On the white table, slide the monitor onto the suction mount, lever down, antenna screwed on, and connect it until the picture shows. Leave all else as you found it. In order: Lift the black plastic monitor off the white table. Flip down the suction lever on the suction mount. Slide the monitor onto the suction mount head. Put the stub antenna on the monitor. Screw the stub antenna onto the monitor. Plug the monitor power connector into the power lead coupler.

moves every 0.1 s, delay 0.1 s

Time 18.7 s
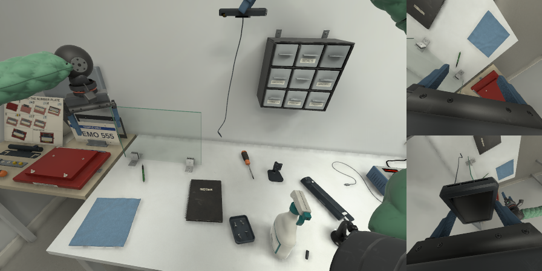C534 R533497410452586516469500405087e649516338 L413582377500600500409500458110e335545280

B467475457
B461471450
B455467443
B451465439
B446462432
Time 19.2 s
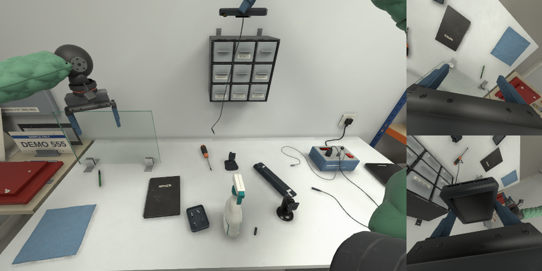C534 R533497410451586516470500405087e648516338 L413582377500600499409500458110e334545279

B445460430
B441458425
B439458424
B439458423
B438457422
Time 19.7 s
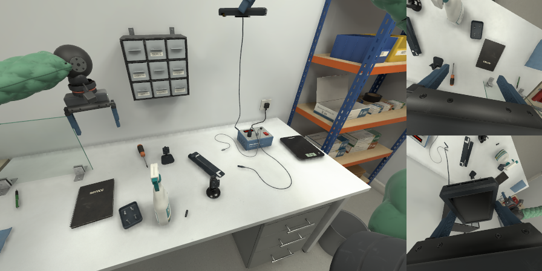C534 R532497410451586516470500405087e647516339 L412582377500600500409500458110e333545279

B440458424
B442459427
B445461430
B447462433
B453466440
